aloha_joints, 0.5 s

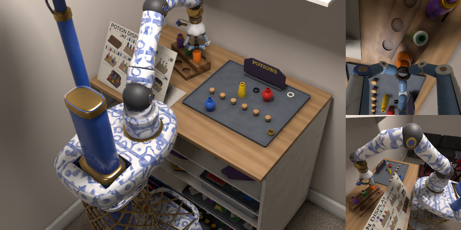R joints -25 46 -15 76 12 59 26, 600 155 134, 1 0 -100, 95 -31 1, 26, tips 0 -22 132, 18 10 131, -18 9 131. Torso joints 588. Base. Camera -718 -935 1409, 50 49 -71, 65 -76 -7
[-0.436, 0.797, -0.257, 1.331, 0.212, 1.030, 0.457, 0.18, 0.000, -0.022, 0.132, 0.018, 0.010, 0.131, -0.018, 0.009, 0.131, 0.588, 0.000, 0.000, 0.000]

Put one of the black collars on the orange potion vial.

[-0.436, 0.815, -0.253, 1.336, 0.216, 1.007, 0.457, 0.08, 0.000, -0.020, 0.131, 0.014, 0.007, 0.129, -0.015, 0.007, 0.129, 0.588, 0.000, 0.000, 0.000]
